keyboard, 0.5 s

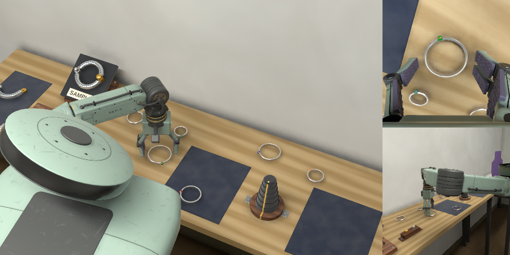R -129 1397 1268, 0 100 0, -100 0 2, 92. Base. Camera 2246, -1 72 70, 100 2 0

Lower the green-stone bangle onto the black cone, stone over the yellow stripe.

> f9 x40
